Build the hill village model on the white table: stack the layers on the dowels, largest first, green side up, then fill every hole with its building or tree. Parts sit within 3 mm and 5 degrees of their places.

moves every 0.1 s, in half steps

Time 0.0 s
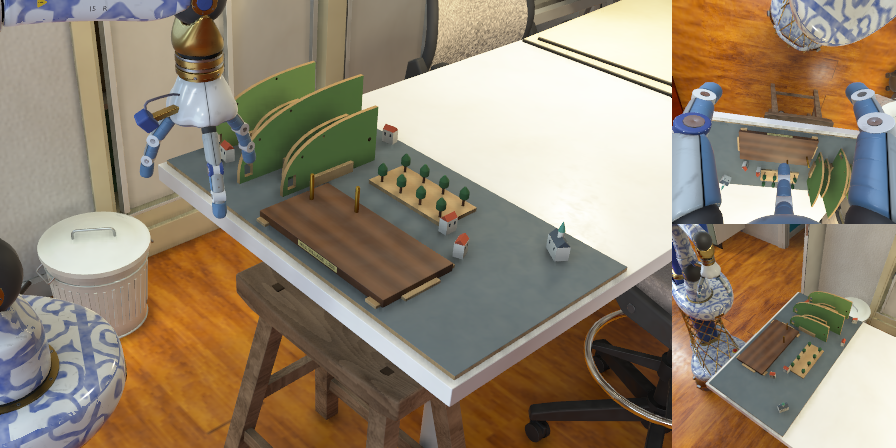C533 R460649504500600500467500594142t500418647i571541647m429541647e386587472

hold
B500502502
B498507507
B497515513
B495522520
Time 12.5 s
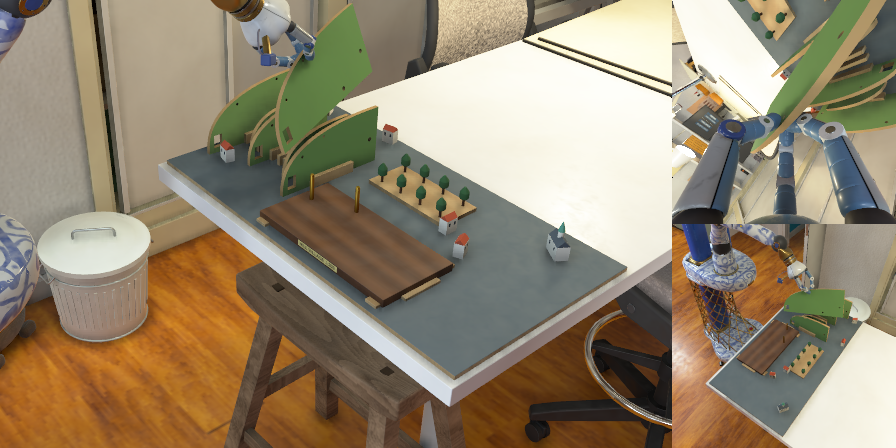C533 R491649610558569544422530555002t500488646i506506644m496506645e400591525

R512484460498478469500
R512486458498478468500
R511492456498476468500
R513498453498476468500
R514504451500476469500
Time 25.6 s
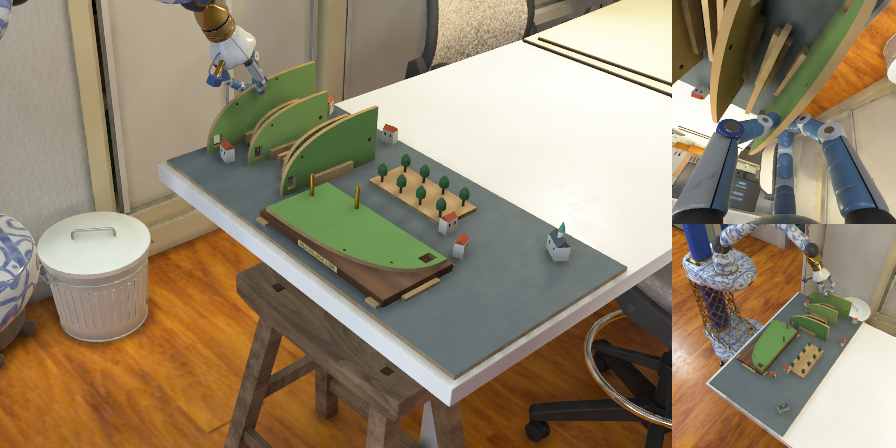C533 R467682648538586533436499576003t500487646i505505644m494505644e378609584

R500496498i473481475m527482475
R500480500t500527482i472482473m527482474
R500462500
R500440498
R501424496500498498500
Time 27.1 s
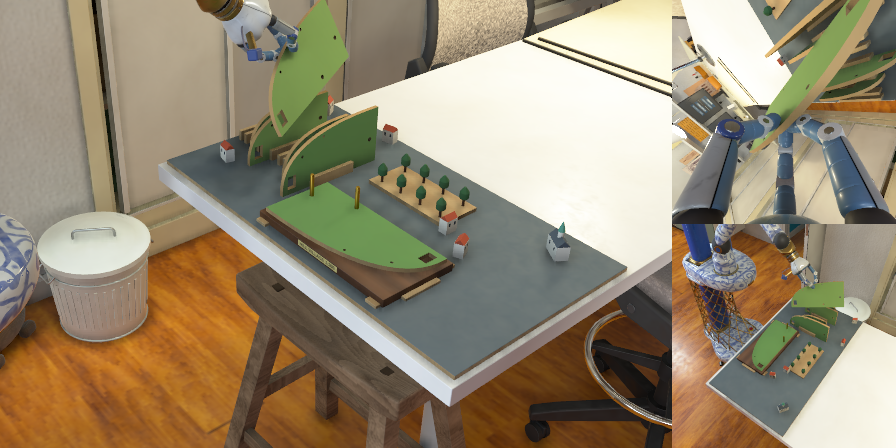C533 R484649617561563548422538549002t500488645i505505644m495505644e375586556

R532488432498478469500
R532492432498478469500
R529496437496478470500
R528498439497478472500e531498434
R526502442499478471500
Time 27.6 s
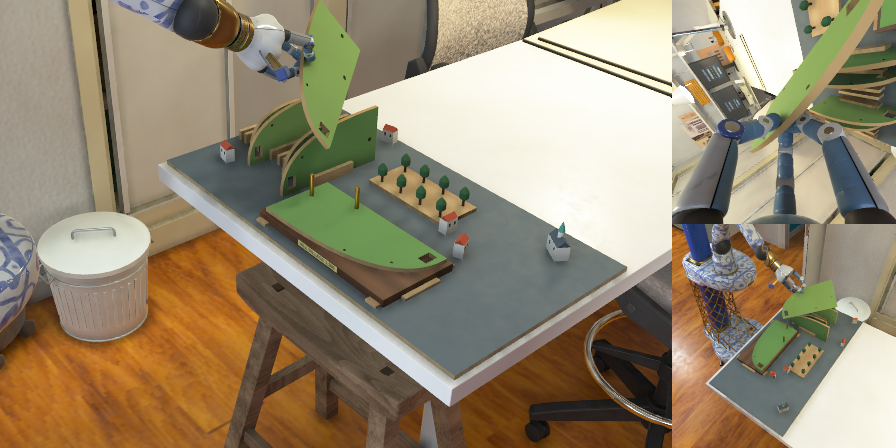C533 R492648600565549558426560532002t500488645i505506644m495505644e383583535

R527508435498478469500
R528514433497476466500
R528520433497476466500i473481474
R526526432498476468500
R523532434498476468500
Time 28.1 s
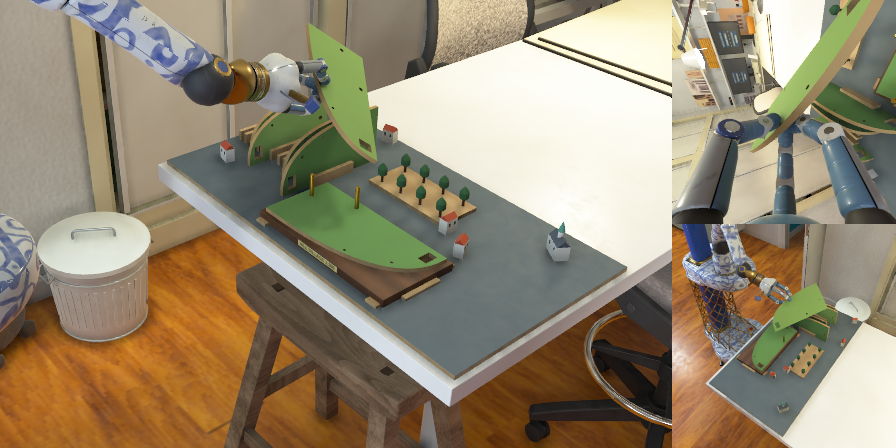C533 R498652583563532571442580516002t500488645i505505644m495505644e392586529

R521538435500476467500
R519544437500476467500
R519548435498478468500
R517552438498478468500
R513558439498476468500
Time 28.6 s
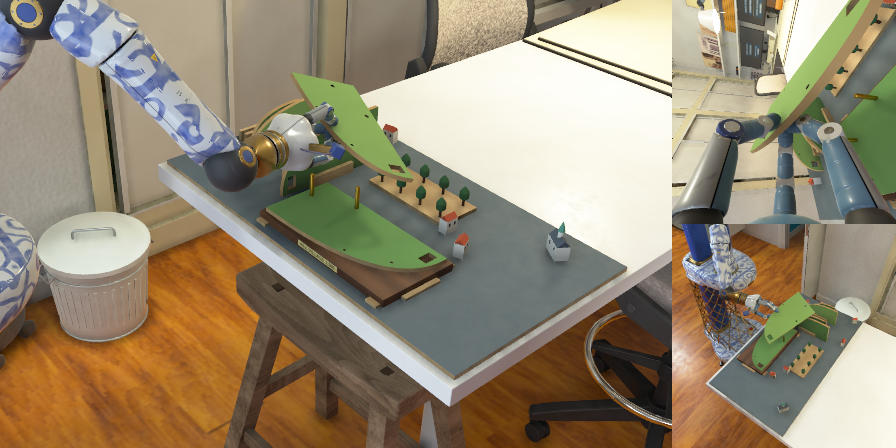C533 R503664566553516583466594503002t500488645i505505644m495505644e408597522

R513564439498476469500
R513564439498476469500
R511564439498478469500
R509562446499480471500
R508558457500484477500
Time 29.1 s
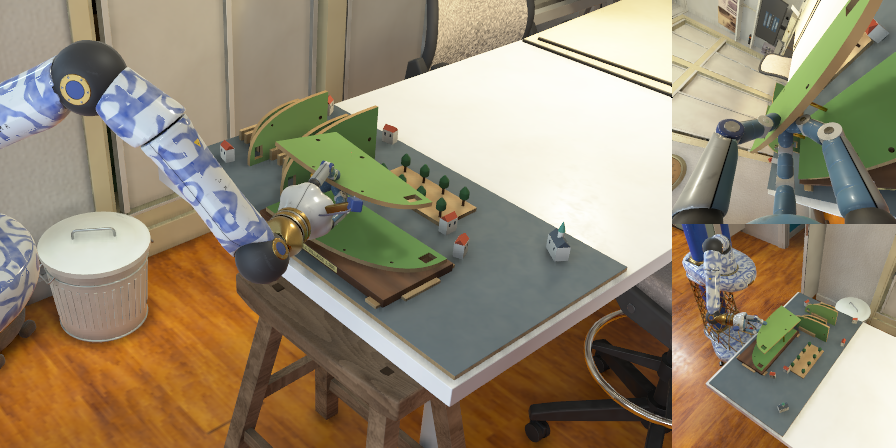C533 R505681552538507592493600496002t500488645i505506644m495505644e424618512

R505552472500488484500
R503544487
R501528496501500498500
R500512498
hold
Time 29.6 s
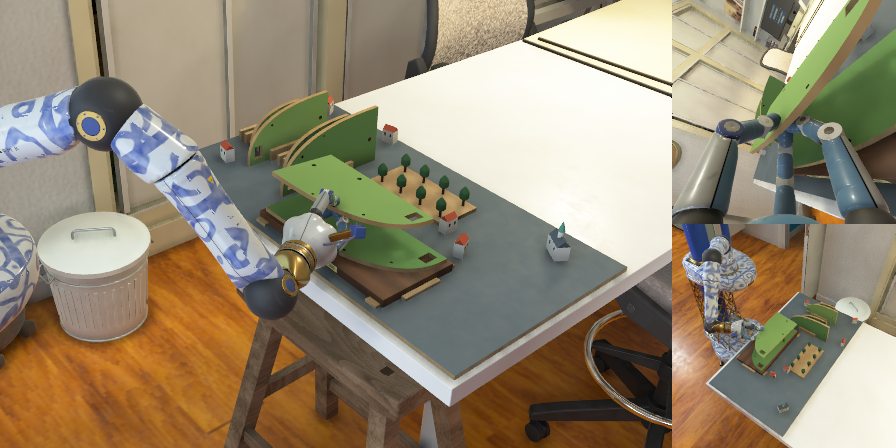C533 R505689549535504594498600496002t500488645i505506644m495505644e429629508

hold
hold
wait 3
R503502503500496498500
R503506505500494498500
R503508505500496498500
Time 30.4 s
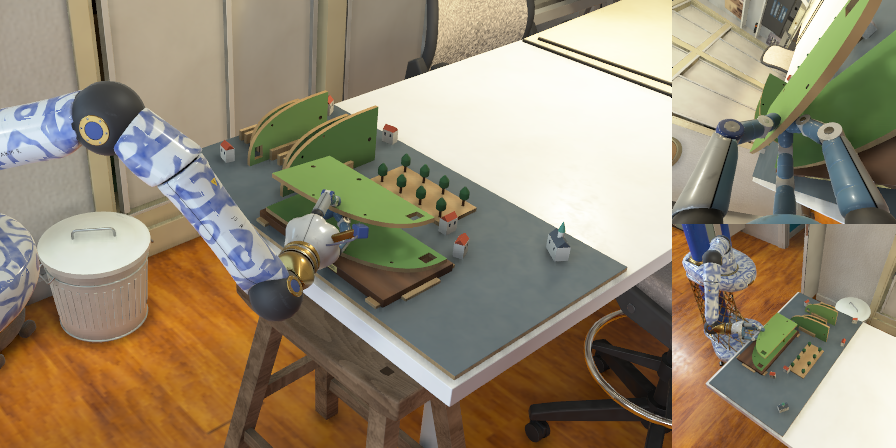C533 R506690549533505594499600496002t500488645i505506644m495505644e430631508

R503506503500496498500
hold
R500502500
R500502500
R500506500
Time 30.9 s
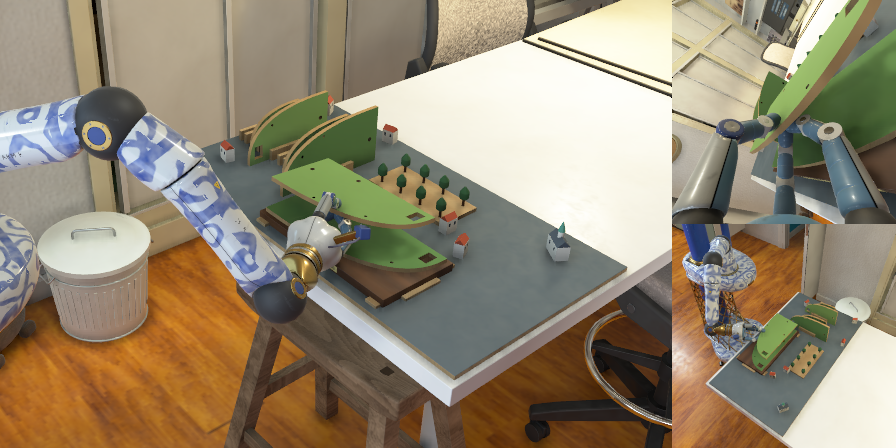C533 R506691550531505595500600495002t500488645i505506644m495505644e431632508

R500508500
R500508500
R500510500
R500516500
R500518500
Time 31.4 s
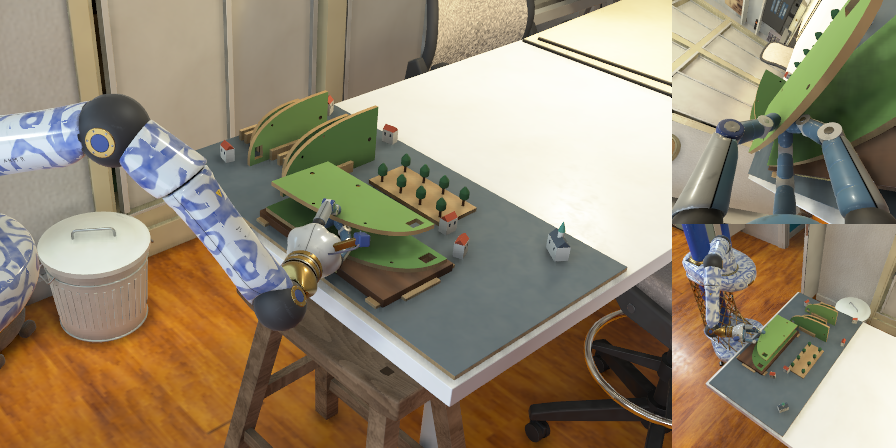C533 R506695550531504595500600495002t500488645i505505644m495505644e431635508

R500516500
R500510500
hold
hold
R500500502494500501500t500521488i478485482m522486482
